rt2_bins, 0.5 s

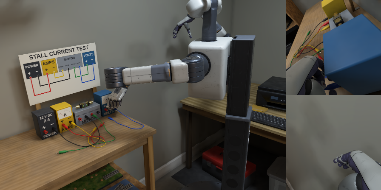R 327 -446 371, 0 0 -100, 100 0 0, 96, tips 15 -12 123, 21 106 124, 4 106 125, -13 107 122, -28 104 102. L 549 148 37, 11 -2 -99, -19 -98 0, 8, tips 13 -30 105, 18 -63 107, 7 -44 64, -10 -42 57, -22 -41 51. Base. Camera -216 1257 614, 43 -83 -35, -90 -44 -6

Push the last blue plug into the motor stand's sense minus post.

0 128 128 128 128 128 128 0 128 128 128 128 128 128 128 128 128 128 128 128 128 128 128 123 167 139 129 130 79 225 129 127 128 128 129 129 128 128 134 128 128 132 129 129 132 128 128 128
